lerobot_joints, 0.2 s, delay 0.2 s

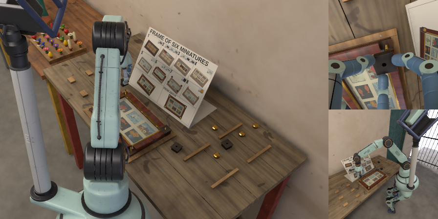R joints -21 27 86 -4 57 100, 498 192 115, 0 1 -100, 21 -98 0, 32, tips 0 -23 145, 21 12 146, -21 12 145. Torso joints 220. Base. Camera -587 -374 1075, 69 23 -69, 33 -94 1
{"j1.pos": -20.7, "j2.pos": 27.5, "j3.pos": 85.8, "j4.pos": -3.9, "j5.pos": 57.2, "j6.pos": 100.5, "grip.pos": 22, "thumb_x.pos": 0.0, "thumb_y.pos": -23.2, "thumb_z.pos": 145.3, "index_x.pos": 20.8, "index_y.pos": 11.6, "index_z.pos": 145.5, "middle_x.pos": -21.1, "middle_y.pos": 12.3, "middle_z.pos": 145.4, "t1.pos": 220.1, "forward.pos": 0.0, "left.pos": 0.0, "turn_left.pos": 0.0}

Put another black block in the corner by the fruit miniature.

{"j1.pos": -20.5, "j2.pos": 29.0, "j3.pos": 85.5, "j4.pos": -4.0, "j5.pos": 56.2, "j6.pos": 101.0, "grip.pos": 12, "thumb_x.pos": 0.0, "thumb_y.pos": -18.1, "thumb_z.pos": 143.3, "index_x.pos": 13.4, "index_y.pos": 7.9, "index_z.pos": 142.8, "middle_x.pos": -13.2, "middle_y.pos": 7.5, "middle_z.pos": 142.1, "t1.pos": 220.1, "forward.pos": 0.1, "left.pos": 0.2, "turn_left.pos": 0.0}
